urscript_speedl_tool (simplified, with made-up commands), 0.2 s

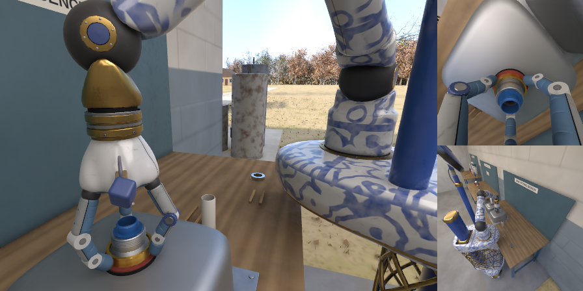R -119 208 260, 0 100 -1, -99 0 10, 52, tips 0 -33 146, 29 16 146, -30 19 146. Base. Camera 349, 0 27 96, 100 0 0

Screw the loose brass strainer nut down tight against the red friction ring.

speedl(in_tool([0.003, 0.004, -0.003, -0.03, 0.01, 2.09]), a=5)
rq_move(187)
set_thumb([0.000, 0.000, 0.000])
set_index([0.000, 0.000, 0.000])
set_middle([0.000, 0.000, 0.000])
set_base([0.000, 0.000, 0.00])
